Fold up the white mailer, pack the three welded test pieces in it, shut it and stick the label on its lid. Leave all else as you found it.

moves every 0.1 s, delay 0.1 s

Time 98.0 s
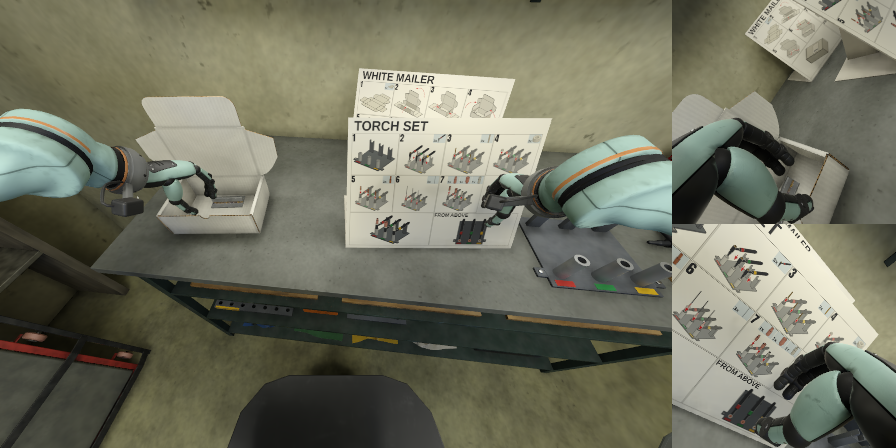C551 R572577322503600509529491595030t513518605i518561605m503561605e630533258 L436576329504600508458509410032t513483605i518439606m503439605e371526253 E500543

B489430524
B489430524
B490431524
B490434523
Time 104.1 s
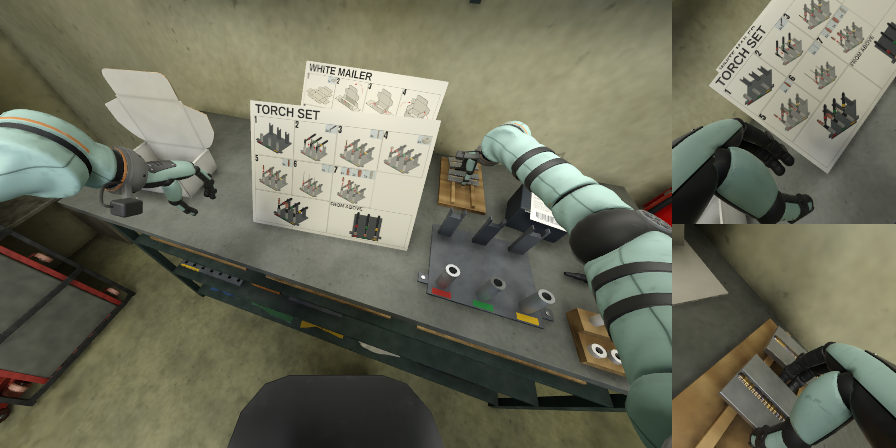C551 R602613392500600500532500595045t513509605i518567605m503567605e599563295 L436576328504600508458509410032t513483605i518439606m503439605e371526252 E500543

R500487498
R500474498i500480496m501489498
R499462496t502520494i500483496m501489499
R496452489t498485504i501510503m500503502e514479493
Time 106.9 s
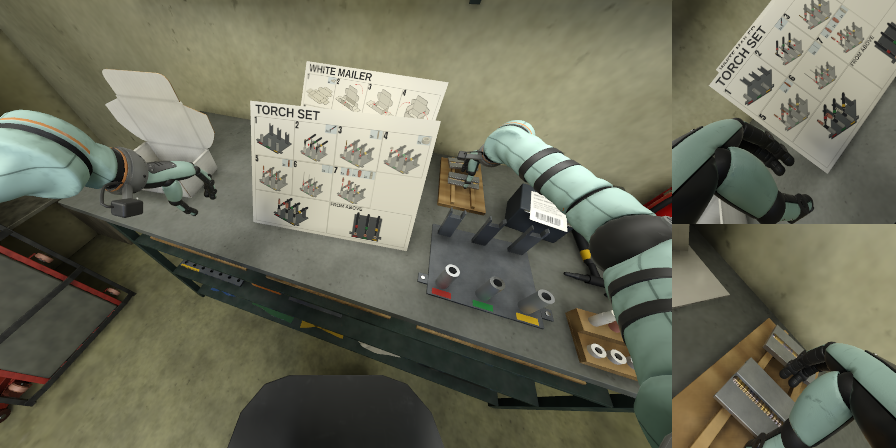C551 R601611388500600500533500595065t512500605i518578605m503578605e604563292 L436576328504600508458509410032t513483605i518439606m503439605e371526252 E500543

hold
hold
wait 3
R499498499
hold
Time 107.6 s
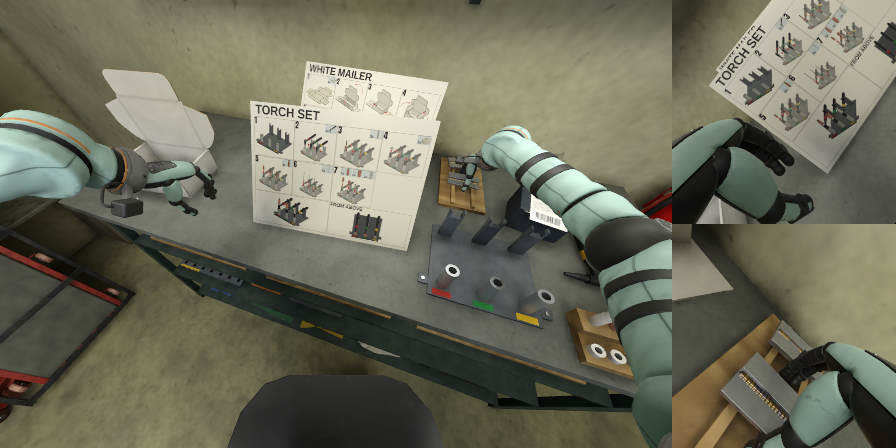C551 R601613389500600500533500595065t512500605i518578605m503578605e603564292 L435576328504600508458509410032t513483605i518439606m503439605e371526252 E500543

R500498499
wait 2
Rt500502500i500497500m500497500
Rt500508500i500492500m500491500
Rt500511500i500488500m500488500
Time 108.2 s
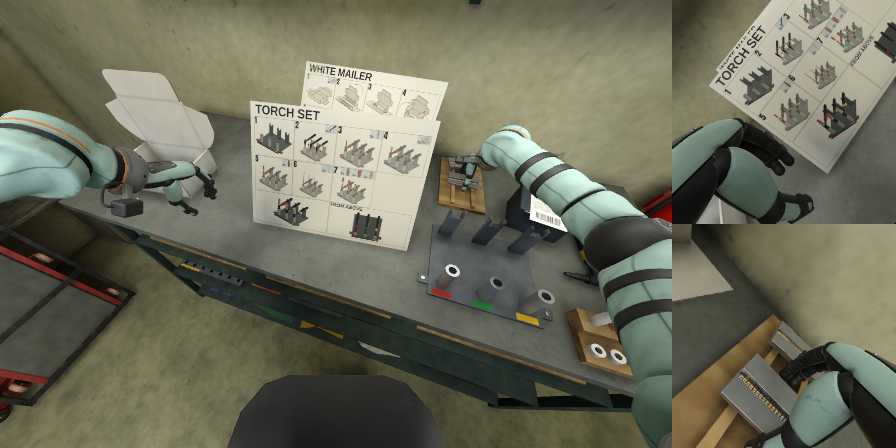C551 R601613389500600500533500595063t512501605i518577605m503577605e603564293 L435576328504600508458509410032t513483605i518439606m503439605e371526252 E500543

Rt500511500i500488500m500488500
Rt500510500i500490500m500490500
Rt501500500i500499500m500501500
Rt501510499i499494499m500498499
Rt501522497i499488498m500495499
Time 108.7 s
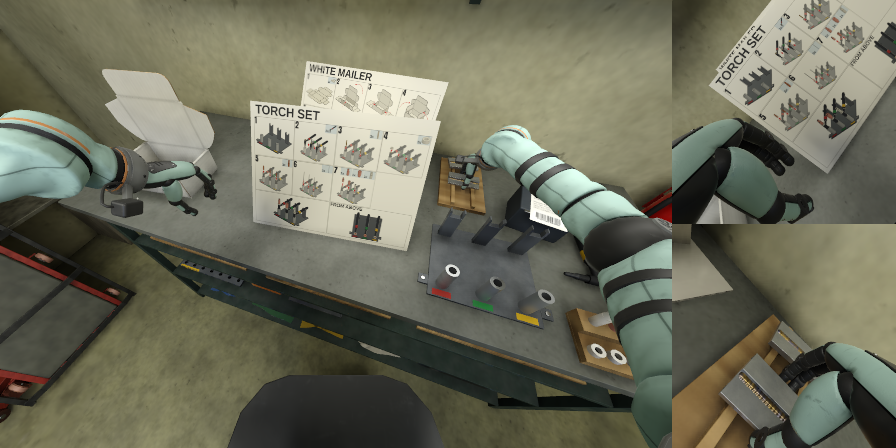C551 R601613389500600500533500595047t513507605i518567606m503567605e603564292 L435576328504600508458509410032t513483605i518439606m503439605e371526252 E500543

R500497498t502529494i499483496m500491498
R500492499t502527495
R500485499t502529494i500481496m500489498
R499472498t502528494
R498459495
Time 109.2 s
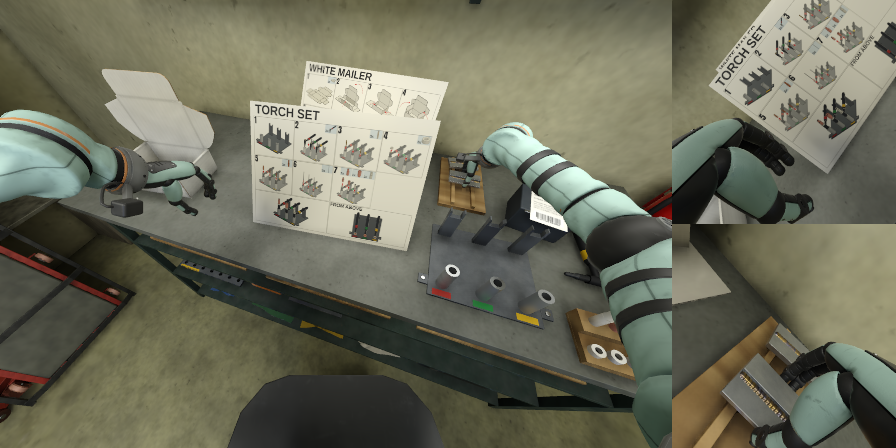C551 R601611389500600500533500595044t513509605i517566605m503567605e603563292 L435576328504600508458508410032t513483605i518439606m503439605e371526252 E500543

R495450486
R491445477e519476487
R488445467501500500500e523474483
R485447460e524474477
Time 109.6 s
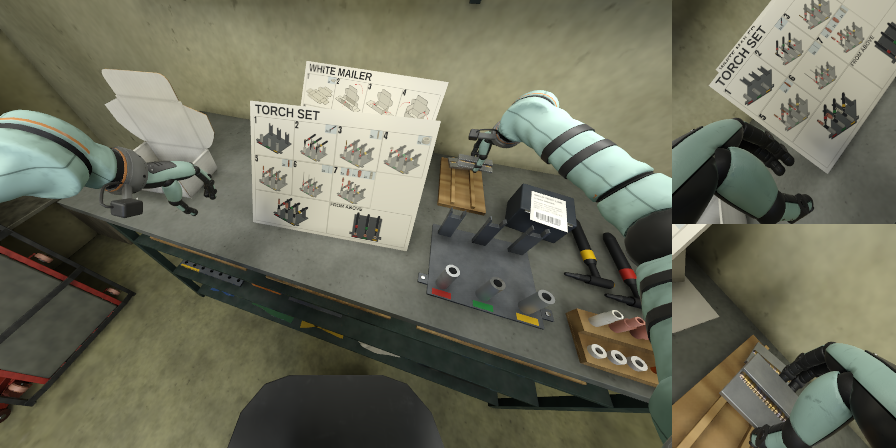C551 R598592383500600501533499595044t513509605i518566605m503566605e610554289 L435576328504600508458508410032t513483605i518439606m503439605e371526252 E500543

R481456452501499500500
R478468445501499500500
R476483439501499500500
R475495437501499500500
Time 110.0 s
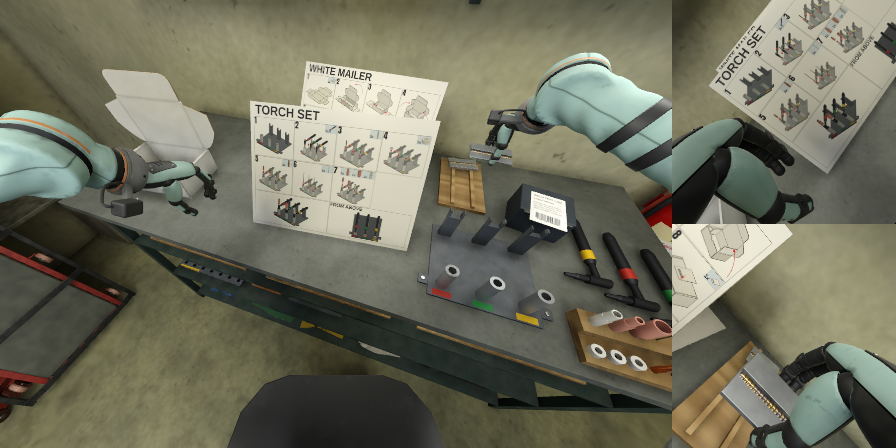C551 R591574364501600504532495595044t513509605i518566605m503566605e621544276 L435576328504600508458508410032t513483605i518439606m503439605e371526252 E500543

R474504436500499500500
R474507436500499500500
R474508436500499500500
R477508440500499500500
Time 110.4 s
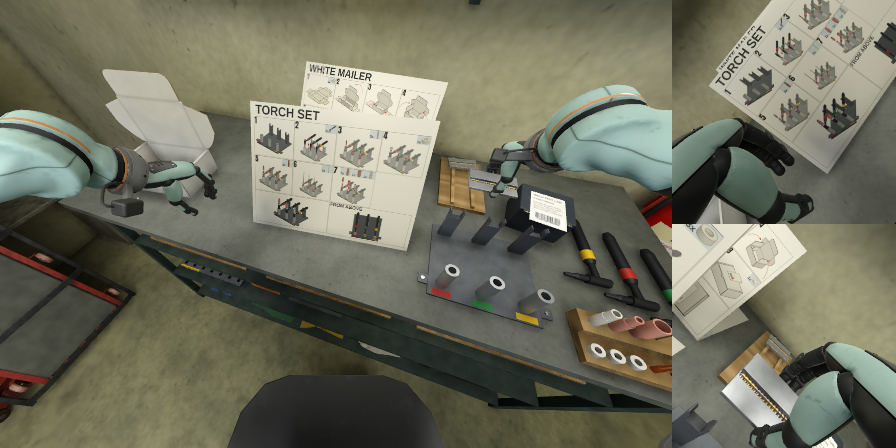C551 R579574337502600508530492595044t513509605i518566605m503566605e628537262 L435576328504600508458508410032t513483605i518439606m503439605e371526252 E500543

R486505462500499500500
hold
R499499498
hold
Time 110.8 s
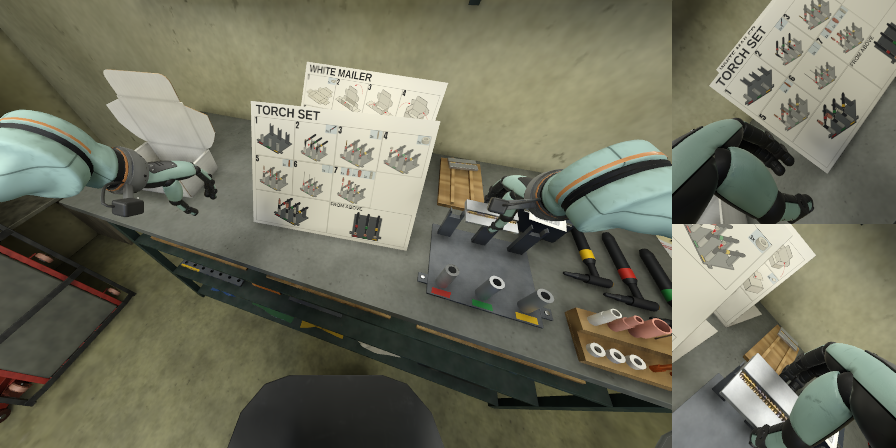C551 R573577321503600509529490595044t513509605i518566605m503566605e630533257 L436576329504600508458509410032t513483605i518439606m503439605e371526253 E500543

hold
B501504498
B502512495
B503520492
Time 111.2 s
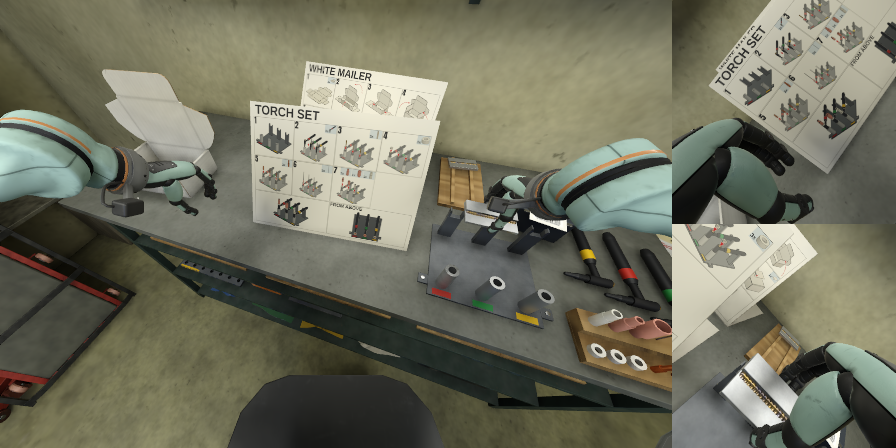C551 R573577321502600508529491595044t513509605i518566605m503566605e629533257 L435576329503600508458508410032t513483605i518439606m503439605e370526253 E500543

B505528489
B507535486
B508542483
B509549480
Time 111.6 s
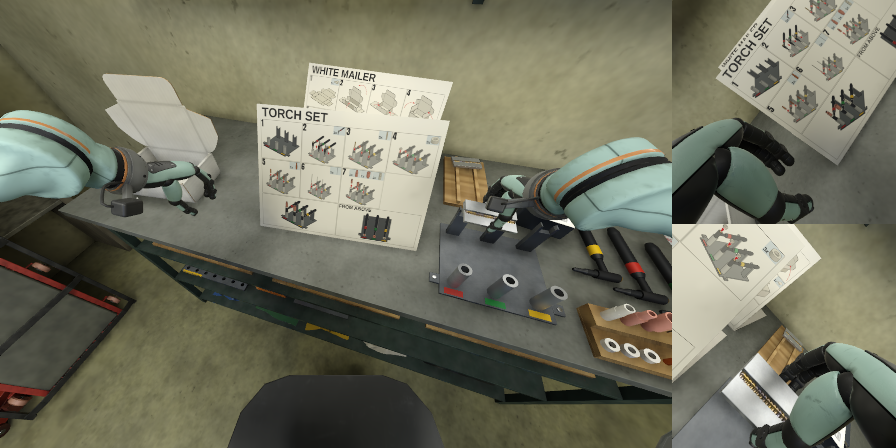C551 R573577321502600508529491595044t513509605i518566605m503566605e629533257 L435576329503600508458508410032t513483605i518439606m503439605e370526253 E500543

R499497499 B511554478
B512559476
Rt501529493m501489497 B512563474
B513566473
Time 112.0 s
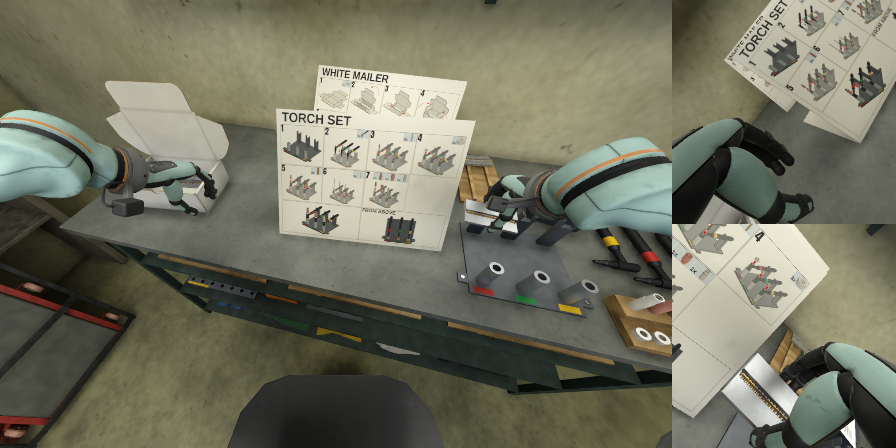C551 R573577321502600508529491595044t513509605i518566605m503566605e629533257 L435576329503600508458508410032t513483605i518439606m503439605e370526253 E500543

B514568472
B514569472
B513568472
B513567472
